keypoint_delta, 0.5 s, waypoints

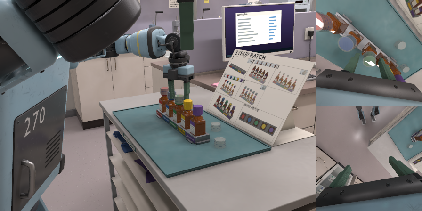R 49 56 554, 0 100 0, 9 0 100, 110. L 64 328 1100, 1 100 0, 77 0 -64, 56. Base. Camera 457, -2 31 95, 100 5 0

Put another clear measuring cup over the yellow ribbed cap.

R500500500 L540452484499499500499499501 B500500500
